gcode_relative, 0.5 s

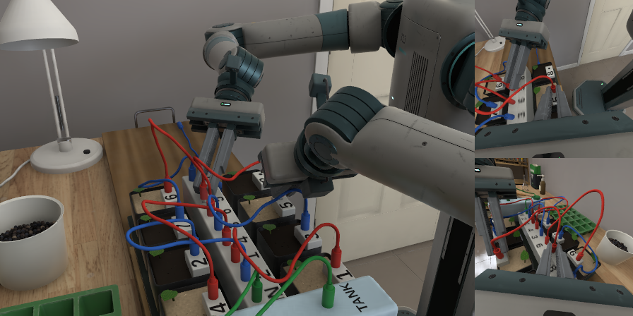R 531 232 137, 26 83 -50, 96 -30 0, 12. L 407 250 139, 15 -69 -70, -98 -21 -1, 12. Base. Camera 499 879 520, -3 -89 -46, -100 3 -1

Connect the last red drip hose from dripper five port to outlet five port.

T1 G91 G1 X0.3 Y-0.2 Z-1.0 A0.3 B0.2 C0.3 S0.0
T2 G91 G1 X-0.1 Y0.2 Z-1.0 A0.0 B0.0 C0.0 S0.0
